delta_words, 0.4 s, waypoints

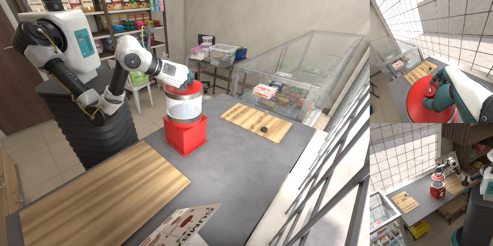R -12 262 607, 22 70 68, 95 0 -31, 28, tips 15 17 125, 15 76 126, 6 44 66, -10 42 58, -22 41 52. Base. Camera 584, -2 61 79, 100 3 0

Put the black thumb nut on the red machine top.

R right 0 close 1t500500500i500501500m500500508r500499506l501497506 B500500500
